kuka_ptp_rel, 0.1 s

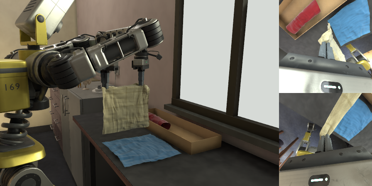R joints 117 28 -94 118 -66 86 61, 320 -57 254, 1 1 -100, 46 -89 0, 2. L joints 109 -19 -102 36 -65 94 -9, 496 -111 254, -1 0 -100, -89 -46 0, 2. Torso joints 376. Base. Camera -297 -887 414, 70 69 -18, 71 -71 1

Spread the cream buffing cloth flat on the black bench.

R: PTP_REL {A1 0.03, A2 0.06, A3 0.05, A4 0.02, A5 0.05, A6 0.05, A7 -0.02}
R: GRIP(0.4)
L: PTP_REL {A1 -0.03, A2 -0.27, A3 0.00, A4 -0.49, A5 -0.01, A6 0.13, A7 -0.19}
L: GRIP(1.3)
